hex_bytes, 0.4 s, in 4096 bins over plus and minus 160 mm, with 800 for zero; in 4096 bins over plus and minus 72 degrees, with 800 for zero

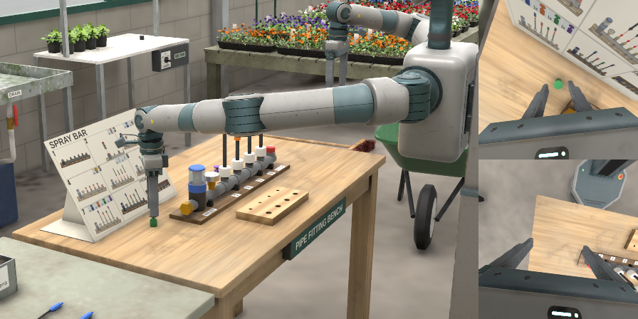R 342 572 2601, 0 100 0, -44 0 -90, 128. L -241 786 1981, 0 100 0, -20 0 98, 51. Base. Camera 842, 0 31 95, 100 0 0

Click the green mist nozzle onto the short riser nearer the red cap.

8008008008008008000008058028A8800800800992800800800
